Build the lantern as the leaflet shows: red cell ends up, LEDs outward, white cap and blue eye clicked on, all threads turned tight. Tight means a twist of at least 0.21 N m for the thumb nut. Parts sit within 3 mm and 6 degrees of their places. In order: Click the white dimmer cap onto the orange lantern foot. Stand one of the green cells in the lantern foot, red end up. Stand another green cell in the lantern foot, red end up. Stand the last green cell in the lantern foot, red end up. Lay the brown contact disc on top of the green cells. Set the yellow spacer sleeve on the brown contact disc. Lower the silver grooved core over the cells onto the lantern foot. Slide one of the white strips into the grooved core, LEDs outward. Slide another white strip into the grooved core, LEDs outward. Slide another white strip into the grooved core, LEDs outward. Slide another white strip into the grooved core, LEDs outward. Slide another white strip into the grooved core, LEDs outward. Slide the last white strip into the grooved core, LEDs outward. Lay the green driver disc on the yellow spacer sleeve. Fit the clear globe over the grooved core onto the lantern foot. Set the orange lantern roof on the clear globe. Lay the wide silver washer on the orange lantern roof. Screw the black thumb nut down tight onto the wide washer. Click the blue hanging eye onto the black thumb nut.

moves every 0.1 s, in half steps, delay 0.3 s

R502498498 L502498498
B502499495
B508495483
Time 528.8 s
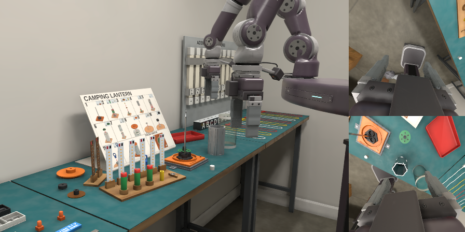C511 R542540598499600501484499599094e579429573 L546544445501600500485500599094e585429449

B516491468
B524486453
B529482441
B532480434
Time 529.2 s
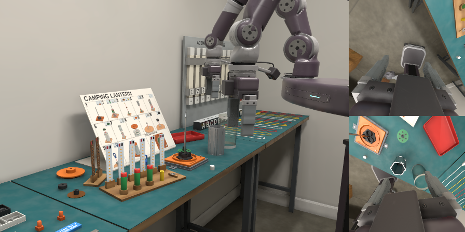C511 R544540603499600501489499599094e579429578 L540544450500600500490500599094e579429453

B534479430
B533479432
B530481438
B526484446
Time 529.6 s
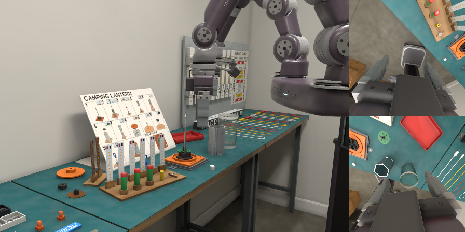C511 R550541627500600501508499600094e580429595 L516544478501600500509500600094e556429472

B519489460
B512493476
hold
hold
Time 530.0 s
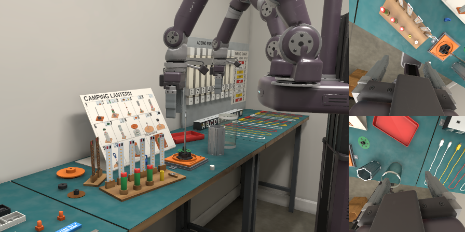C511 R559541646500600500524500597094e584429608 L502544504501600500525500597094e540429491

hold
hold
hold
hold
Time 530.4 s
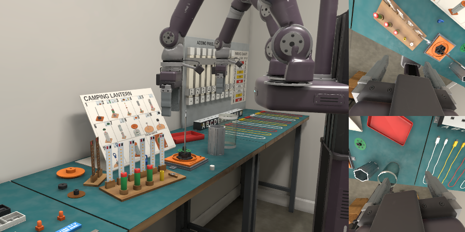C511 R561540647500600501526499597094e584429610 L501544506500600500526500597094e539429493

hold
hold
L512506503500502500460
L523518515500506500460
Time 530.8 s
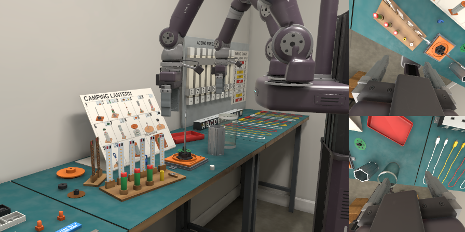C511 R560541647500600501525499597094e584429610 L501544506501600500526500597094e539429493

L539534531500512500460
L556548542500518500476
L567556552502526500500
L576564557502532500500
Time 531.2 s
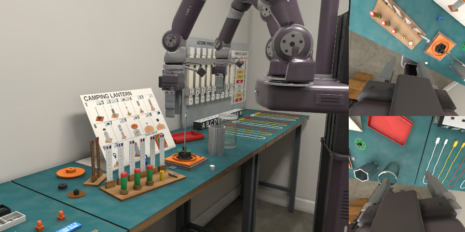C511 R560540647500600501525499597094e584429610 L506548510501600500531500595052e538431497

L576564557502536500500
L580568559502538500500
L576568559502536500500
L574570557502534500500
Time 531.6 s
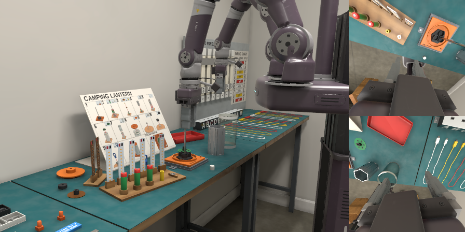C511 R560540647500600501525499597094e584429610 L521562522500600499551500586034e539438509

Re500500502 L565566550502530500500e531562560
Re500500504 L554562540502522500500e533560548
L537550526502514500500
L519534512502508500500
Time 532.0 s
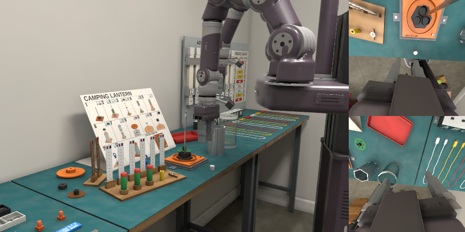C511 R560541648500600501525499597094e584429610 L536577533500600499571500570034e543451525

L506516505
L502504500
hold
hold
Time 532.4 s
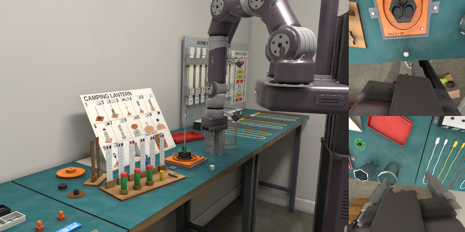C511 R560541647500600501525499597094e583429610 L541585537500600500576500565034e546458530

hold
hold
L502498496500502500500
hold
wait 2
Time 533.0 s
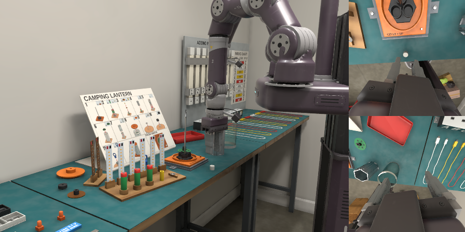C511 R560541647500600501525499597094e583429610 L541585537500600500576500565034e546458530

Re500500498 L500510496e491510511
L498524496e484524516
R500498498 L497544494e482542518
L497556494
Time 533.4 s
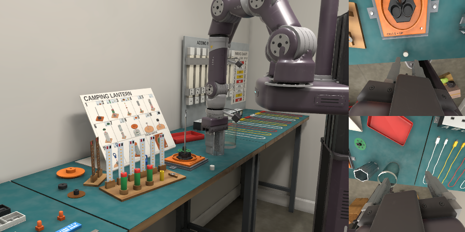C511 R560541647500600501525499597094e584429610 L541586537500600500576500565034e545459531

L498552496
L502540496
L502524496
L502512498
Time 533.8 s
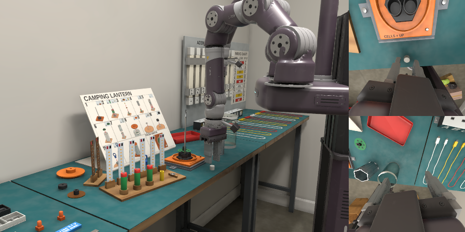C511 R560541647500600501525499597094e584429610 L540597536500600500576500565034e542470534

hold
hold
hold
L500498498500498500466
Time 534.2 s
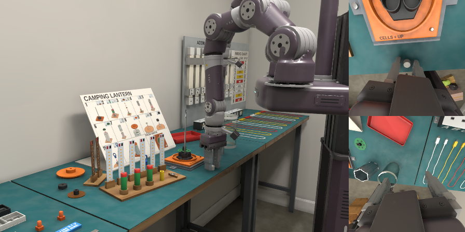C511 R560541647500600501525499597094e584429610 L541601536500600500576500565034e541473534

hold
hold
hold
L502492498
L502476498502498500500
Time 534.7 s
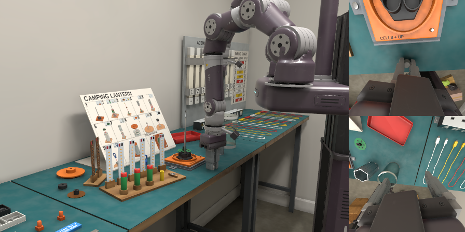C511 R560541647500600501525499597094e584429610 L541601536500600500576500565016e541473534

L497462506502486500500
L492456519500466500500
L488458533498448500500
L485464541500436500500
Re500500502 L481472546500430500500e510482503
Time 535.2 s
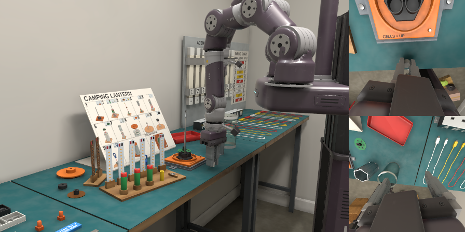C511 R560541647500600501525499597094e584429610 L540595538500600501570500571016e542466534

L478478548500430500500
L478482548500432500500
L480490548502438500500
L484502538502450500500
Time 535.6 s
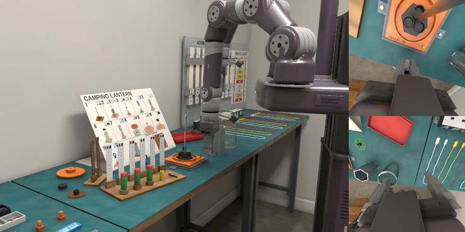C511 R560541648500600501525499597094e584429610 L536588547500600500529500596016e545462535

L489514527502466500500
L494516513502482500500
L500506504500492500500
hold
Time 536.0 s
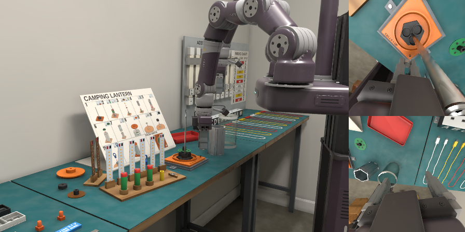C511 R560541647500600501525499597094e584429610 L532587557500600500487500599016e545465537

hold
hold
L500502498
L500506496
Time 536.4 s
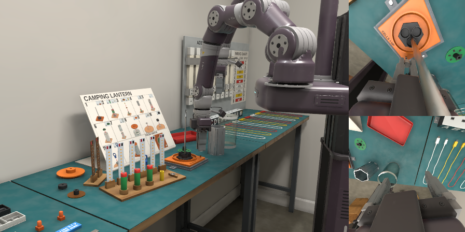C511 R560541647500600501525499597094e584429610 L532589558500600500482500598016e545466538

L500510496
L500510496
L503510494
L503510494
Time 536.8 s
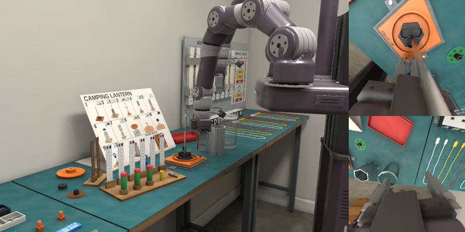C511 R560541647500600501525499597094e584429610 L532590558500600500482500598016e544467538

L500508498
L500508498
L500510498
L500510498
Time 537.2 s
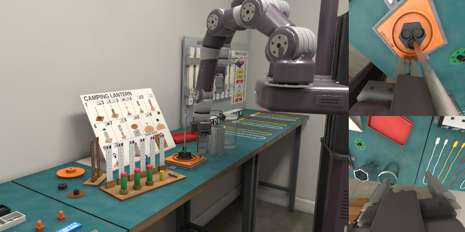C511 R560541647500600501525499597094e584429610 L532593557500600500482500598016e544469538

L502508498
L502506498
L500504498
hold
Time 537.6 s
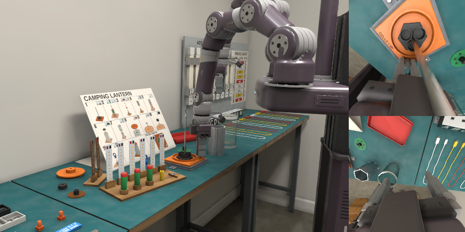C511 R560541647500600501525499597094e584429610 L532595557500600500482500598016e543471539

hold
L500504498
L502508498
L502514496
L502520496502500500500
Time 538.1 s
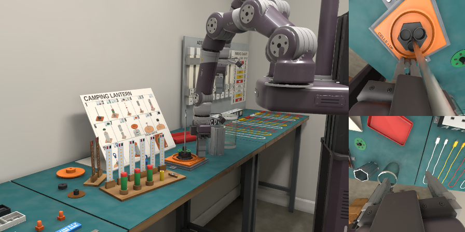C511 R560541647500600501525499597094e583429610 L532595558500600500482500598016e543472539

L502524496
hold
hold
hold
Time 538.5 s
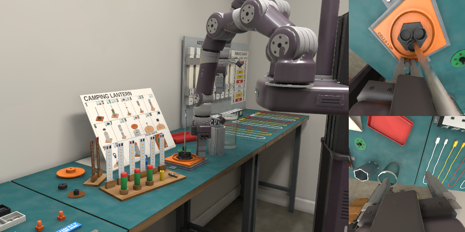C511 R560540647500600501525499597094e583429610 L532596558500600501482499598017e543472539

L500518496500500500500
hold
hold
L500512498
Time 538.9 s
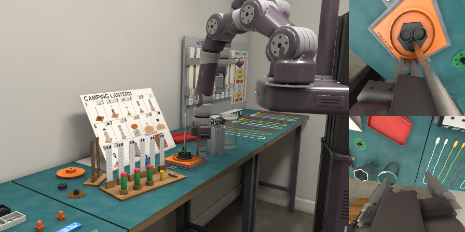C511 R560541647500600501526499597094e583429610 L532596558500600500481500598016e543472539

L500508498
L500502496
L500496496
hold
L502496498
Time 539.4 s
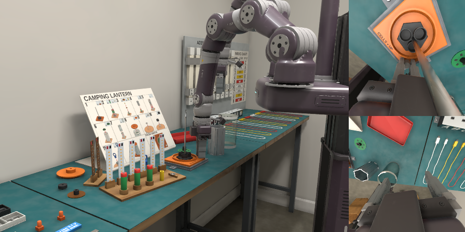C511 R560541647500600501525499597094e584429610 L532596558500600500481500598016e543472539

hold
hold
hold
L500498498500500500518
